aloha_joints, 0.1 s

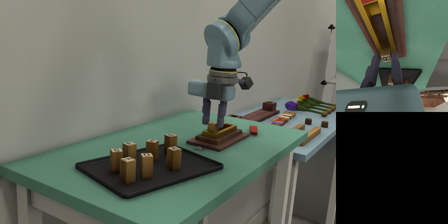R joints 30 35 15 102 -24 51 -113, 546 -168 55, 2 1 -100, -100 0 -2, 26. Torso joints 378. Camera 159 601 268, 55 -80 -22, -82 -57 5
[0.517, 0.605, 0.255, 1.784, -0.424, 0.885, -1.976, 0.36, 0.378]

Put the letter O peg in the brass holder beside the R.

[0.492, 0.575, 0.252, 1.786, -0.419, 0.920, -1.941, 0.36, 0.378]
